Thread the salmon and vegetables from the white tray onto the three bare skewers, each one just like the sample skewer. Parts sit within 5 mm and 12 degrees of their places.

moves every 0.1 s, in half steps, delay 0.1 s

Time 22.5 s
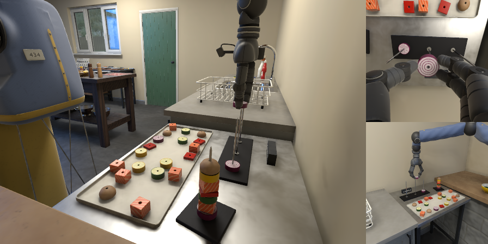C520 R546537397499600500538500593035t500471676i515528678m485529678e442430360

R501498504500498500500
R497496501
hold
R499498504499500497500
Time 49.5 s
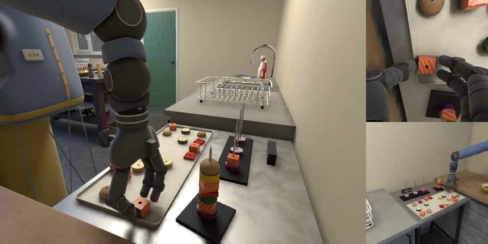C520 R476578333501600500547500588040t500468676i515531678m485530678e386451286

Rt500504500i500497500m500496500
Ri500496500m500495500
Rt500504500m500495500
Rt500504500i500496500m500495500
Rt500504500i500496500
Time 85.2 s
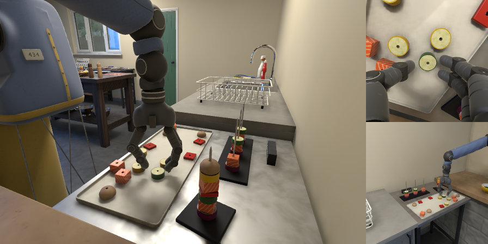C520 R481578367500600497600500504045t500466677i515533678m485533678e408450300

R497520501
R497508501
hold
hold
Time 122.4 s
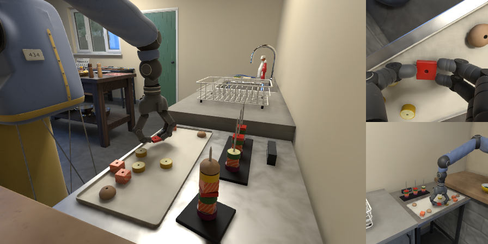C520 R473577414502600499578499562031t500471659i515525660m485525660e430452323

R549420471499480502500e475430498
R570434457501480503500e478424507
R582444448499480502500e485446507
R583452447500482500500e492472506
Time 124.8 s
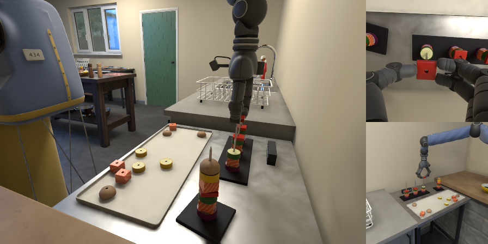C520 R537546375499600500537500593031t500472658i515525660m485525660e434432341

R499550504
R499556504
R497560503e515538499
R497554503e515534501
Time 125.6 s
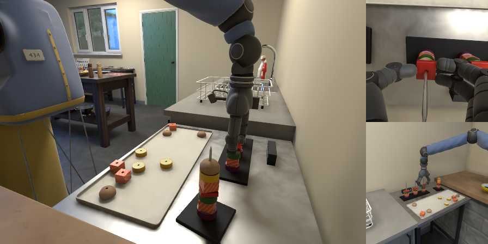C520 R537568375499600500537500593031t500472658i515525660m485525660e438445339

hold
hold
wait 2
Rt500502499m500498499
Rt500501500i500499500m500499500
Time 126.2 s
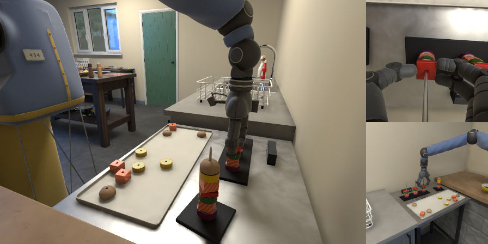C520 R537569375499600500537500593031t500472658i515525660m485525660e438445339

R499494502t500498500i500502500m500502500
R497490503t500497500i500503500m500503500
R494480504t500496500i500505500m500504500
R487470506i500505500m500505500
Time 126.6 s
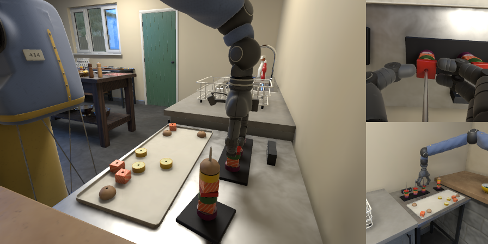C520 R536567375499600500537500593037t500469659i515528660m485528660e438444338

R463472514
R433484521500504500500
R409496510500524500500e459496441
R397504497500546500500e451506428
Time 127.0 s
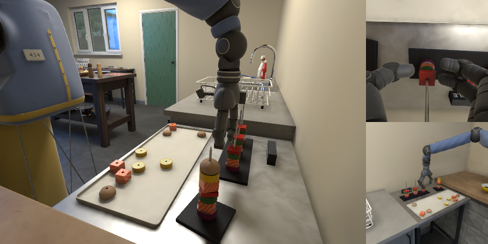C520 R524564377500600499544500590042t500467659i515532660m485532660e431440329

R391510485502558501500e444516419
R391514478501562503500
R392514476501564503500
R394514477501564503500
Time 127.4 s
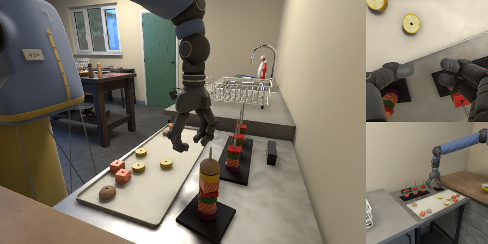C520 R504566373500600499575500567042t500467659i515532660m485532660e421442316

R392512476501564503500e436526430
R392512476502564501500e430524433
R392510476500564500500e429524437
R392512476501564503500e430526441
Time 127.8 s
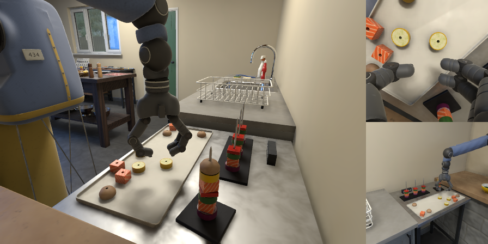C520 R480570367501600500597499524042t500467659i515532660m485532660e406447300

R397512478501560503500e431524448
R409514481499556502500e440526455
R438518489499544502500e460524469
R468522495501532503500e481520483
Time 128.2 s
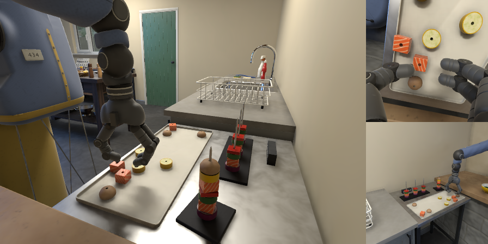C520 R460573362501600500598499481042t500467659i515532660m485532660e391452288

R487514500501516503500e494514494
hold
R497498503
hold
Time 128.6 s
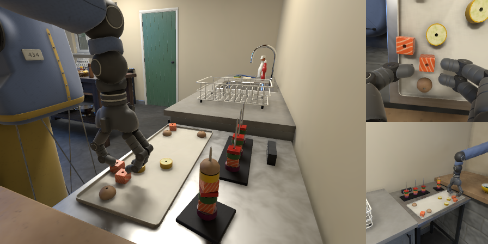C520 R457576361500600500596500471042t500467659i515532660m485532660e388454286

hold
hold
R501498503
R502498501
hold
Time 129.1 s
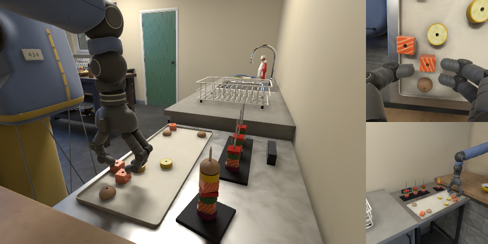C520 R457576361500600500596500471042t500467659i515532660m485532660e388454286

hold
hold
R499508504498500499500
R499522504496502499500
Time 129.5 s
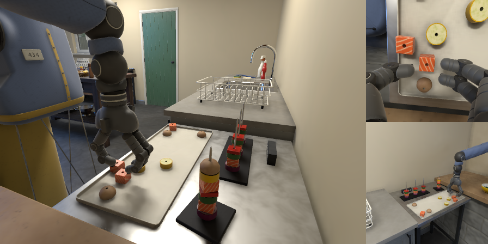C520 R458576361500600500596500471042t500467659i515532660m485532660e388455286

R499532504
R499534502499500497500
R497526501
R497518503
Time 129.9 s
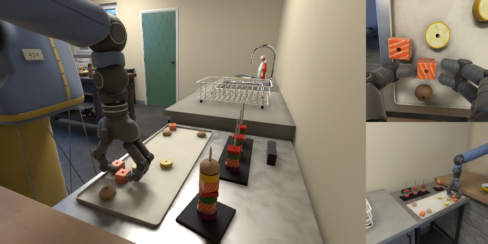C520 R458584361501600499596499470042t500467659i515532660m485532660e391459286

hold
R499500502
hold
hold
Rt500507500i500496500m500495500
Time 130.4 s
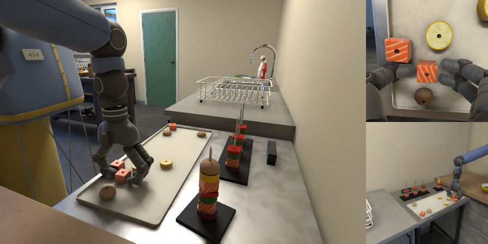C520 R458585361501600499596498470042t500467659i515532660m485532660e391460286

Rt500508500i500495500
Ri500495500m500495500
Ri500495500m500495500
Rt500498500i500495500m500495500
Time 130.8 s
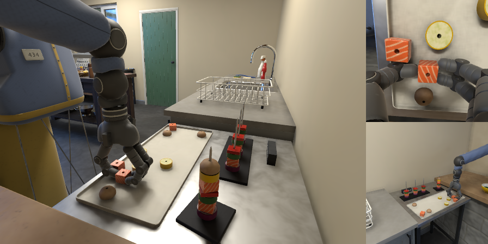C520 R458585361501600499596498470030t500474659i515527660m485527660e391460286

Rt500497499i500499499m500499499
Rt500500499i500499499m500499499
Rt500503498
R499494504t500503499i500499499m500498499
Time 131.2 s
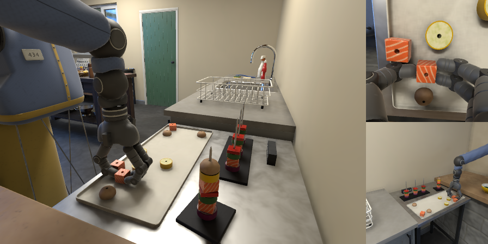C520 R458585361501600499596499470030t500473658i515525660m485525660e391460286

R499476504t500503499i500497499m500497499e496488501
R499456502500496500500m500496499e489474500
R509430503500480500500i500497499
R525414507500462500500t500503499
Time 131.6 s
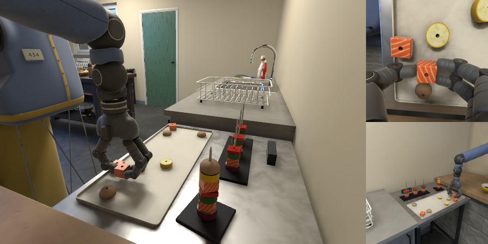C520 R458577361501600499597498477028t500473658i515524659m485523660e389455287

R554418511499452502500i500497499
R576434514499450502500e539458535
R591450519499450502500e553442553
R595454519500452500500e554434562
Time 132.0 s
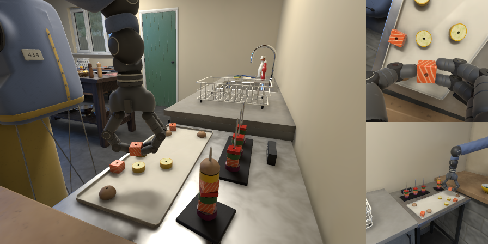C520 R471564364501600500600499508027t500473658i515524659m485523660e394447291

R596454517500452500500e554446562
R594454516500454500500
R596456517499454497500
R596458517499452497500
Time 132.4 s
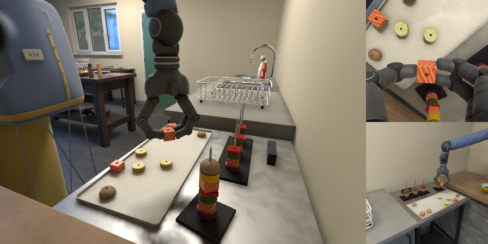C520 R495553368500600500588500547027t500473658i515524659m485523660e409434308

R596456517500452500500e556474569
R598454518500452500500e558472576
R597454520499454497500e557478578
R594458516499454497500e557484580
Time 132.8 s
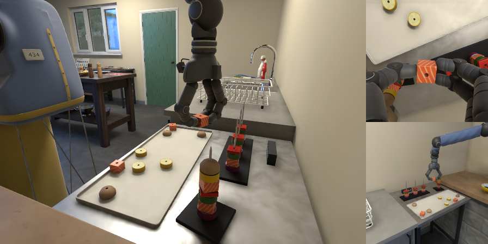C520 R516544371499600501566500575027t500473658i515524659m485523660e421428324

R592470516499454497500e559498580
R586484516499458497500e559514574
R564496512498470499500e549520560
R539500510498480499500
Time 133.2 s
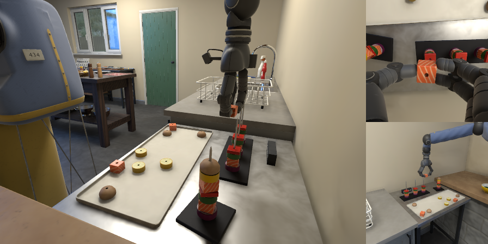C520 R534541374498600501541500591027t500473658i515524659m485523660e432428340

R517502506499490497500
hold
hold
hold
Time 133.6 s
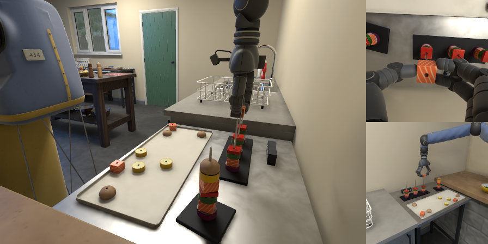C520 R537541375499600500537500593027t500473658i515524659m485523660e433428342

hold
hold
hold
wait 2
R497506501
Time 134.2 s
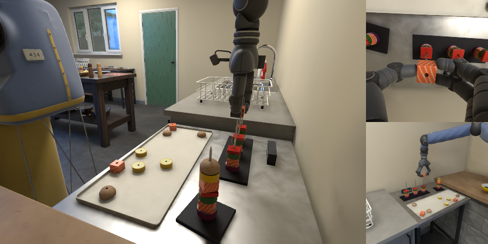C520 R537541375499600500537500593027t500473658i515524659m485523660e433429342

R497516501
R497532501
R499544502
R497558503
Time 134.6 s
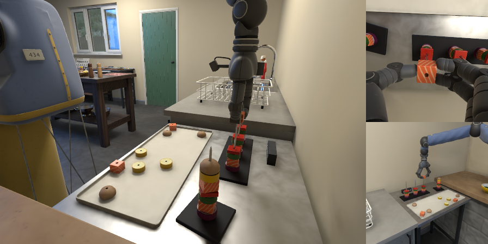C520 R537548375499600500537500593027t500473658i515524659m485523660e435433341

R497566503
R499564504e517542500
R499558504e516536503
R497542503
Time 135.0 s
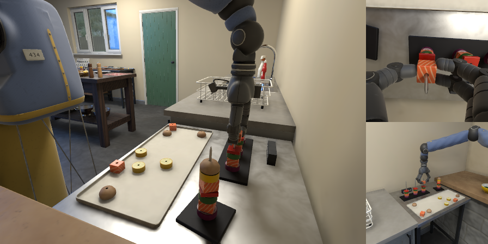C520 R537562375499600500537500593027t500473658i515524659m485523660e437440340

R497526501
R497510501
hold
hold
